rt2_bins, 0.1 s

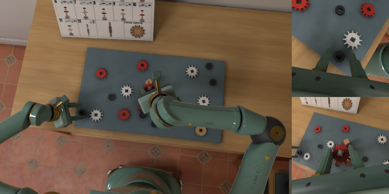R 498 12 248, 50 29 -81, 52 -85 1, 39. L 415 295 46, 24 -52 -82, -90 -44 1, 43. Base. Camera 274 -21 1125, 21 5 -98, 13 -99 -2

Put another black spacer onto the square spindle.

0 128 128 115 128 128 128 255 128 128 123 128 128 128 155 128 128 128
